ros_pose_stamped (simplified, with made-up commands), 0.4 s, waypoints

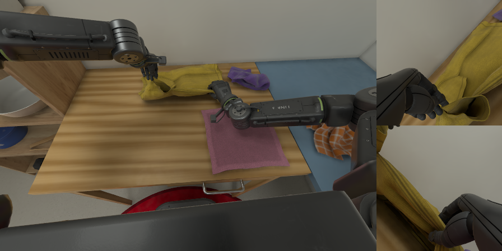R 564 -147 825, 67 16 -73, 71 16 68, 3, tips 13 31 105, 18 47 106, 4 45 106, -10 47 103, -23 49 92. L 563 72 912, 0 -1 -100, -99 16 0, 0, tips 11 -54 97, 18 -36 103, 3 -35 102, -11 -38 103, -23 -40 92. Base. Head -6 57. Camera 123 -7 1265, 54 -5 -84, -10 -100 0
right_pose: {position: {x: 0.5638, y: -0.1473, z: 0.8252}, orientation: {x: 0.580, y: 0.727, z: 0.289, w: 0.228}}
right_gripper: {position: 0.0025}
right_thumb: {thumb_x: 0.0127, thumb_y: 0.0308, thumb_z: 0.1053}
right_index: {index_x: 0.0178, index_y: 0.0466, index_z: 0.1059}
right_middle: {middle_x: 0.0036, middle_y: 0.0452, middle_z: 0.1063}
right_ring: {ring_x: -0.0102, ring_y: 0.0465, ring_z: 0.1026}
right_little: {little_x: -0.0234, little_y: 0.0492, little_z: 0.0918}
left_pose: {position: {x: 0.5635, y: 0.0718, z: 0.9122}, orientation: {x: 0.648, y: -0.762, z: 0.003, w: 0.001}}
left_gripper: {position: 0.0000}
left_thumb: {thumb_x: 0.0107, thumb_y: -0.0539, thumb_z: 0.0972}
left_index: {index_x: 0.0177, index_y: -0.0363, index_z: 0.1032}
left_middle: {middle_x: 0.0034, middle_y: -0.0350, middle_z: 0.1021}
left_ring: {ring_x: -0.0107, ring_y: -0.0378, ring_z: 0.1025}
left_little: {little_x: -0.0227, little_y: -0.0402, little_z: 0.0920}
base: {forward: 0.0000, left: 0.0000, turn_left: 0.000}
head: {pan: -0.100, tilt: 1.000}

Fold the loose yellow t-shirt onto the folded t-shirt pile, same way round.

right_pose: {position: {x: 0.5594, y: -0.1509, z: 0.8252}, orientation: {x: 0.581, y: 0.729, z: 0.285, w: 0.223}}
right_gripper: {position: 0.0000}
right_thumb: {thumb_x: 0.0125, thumb_y: 0.0358, thumb_z: 0.1042}
right_index: {index_x: 0.0178, index_y: 0.0402, index_z: 0.1048}
right_middle: {middle_x: 0.0036, middle_y: 0.0382, middle_z: 0.1052}
right_ring: {ring_x: -0.0103, ring_y: 0.0388, ring_z: 0.1021}
right_little: {little_x: -0.0235, little_y: 0.0406, little_z: 0.0918}
left_pose: {position: {x: 0.5634, y: 0.0725, z: 0.9120}, orientation: {x: 0.643, y: -0.766, z: 0.004, w: -0.001}}
left_thumb: {thumb_x: 0.0169, thumb_y: -0.0718, thumb_z: 0.0841}
left_index: {index_x: 0.0149, index_y: -0.0199, index_z: 0.0931}
left_middle: {middle_x: 0.0047, middle_y: -0.0303, middle_z: 0.0993}
left_ring: {ring_x: -0.0107, ring_y: -0.0383, ring_z: 0.1025}
left_little: {little_x: -0.0227, little_y: -0.0411, little_z: 0.0920}
base: {forward: 0.0006, left: -0.0002, turn_left: 0.000}
head: {pan: -0.100, tilt: 0.998}
